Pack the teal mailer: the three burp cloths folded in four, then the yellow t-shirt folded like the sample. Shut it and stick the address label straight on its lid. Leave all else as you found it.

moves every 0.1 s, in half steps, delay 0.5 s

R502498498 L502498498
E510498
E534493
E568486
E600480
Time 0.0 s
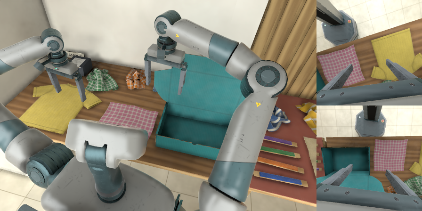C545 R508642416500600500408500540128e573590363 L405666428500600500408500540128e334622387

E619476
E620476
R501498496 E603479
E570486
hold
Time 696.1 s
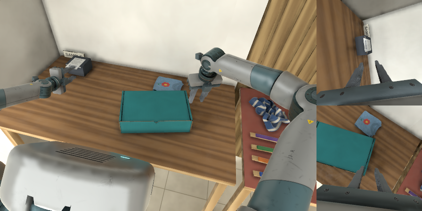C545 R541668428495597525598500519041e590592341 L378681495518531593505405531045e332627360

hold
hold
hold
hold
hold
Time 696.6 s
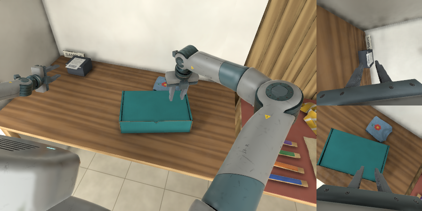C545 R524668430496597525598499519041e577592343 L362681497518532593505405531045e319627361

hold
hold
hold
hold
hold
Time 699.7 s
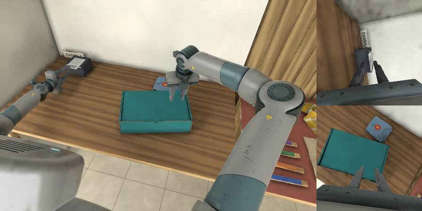C545 R525668430495597525598500519041e577592343 L369693516524514596503401514033e343668367

L506498509500500500497
L506496509
L504494509500500500496
L504494509
L506496509
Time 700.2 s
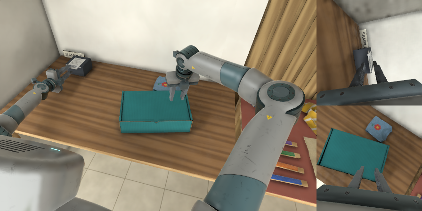C545 R525668430495597525598500519041e577592343 L370693519524513596503401513031e348671369

L506496507
L505496505500500502496
L505496505
L503496503
hold
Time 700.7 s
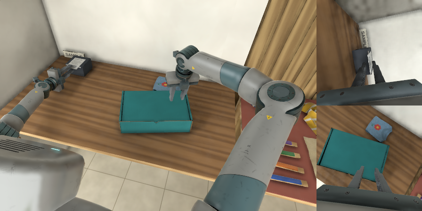C545 R525668430495597525598500519041e577592343 L371693521524514596503401513024e353671372

L501494498
hold
hold
hold
hold
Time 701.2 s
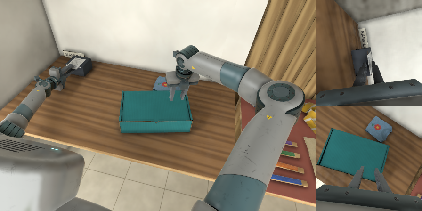C545 R525668430495597525598500519041e577592343 L372693523524514596504401513020e356671374

L503492495
hold
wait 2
L501494494500500500495
hold
L501494496500500500495
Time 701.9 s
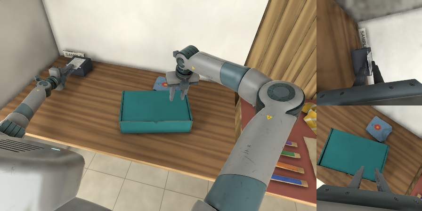C545 R525668430495597525598500519041e577592343 L372693524524514596504401513020e356671374

hold
L503494495500500500497
hold
L501496496500500500497
L501496496
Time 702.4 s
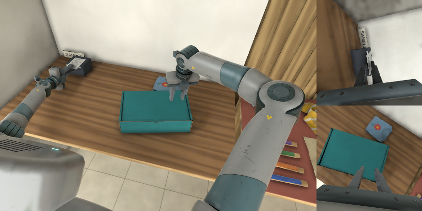C545 R525668430495597525598500519041e577592343 L372693523524514596504401513009e356671374

hold
hold
hold
hold
hold
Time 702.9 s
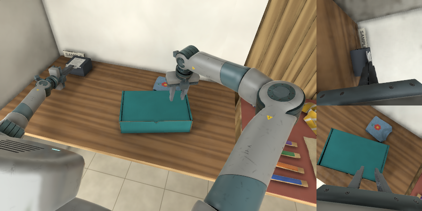C545 R525668429495597525598500519041e577592343 L372692523524513596504401513000e356671374

hold
L501498494
L500496490
L499496486
L498494482
L497492478
L503492493500500500500
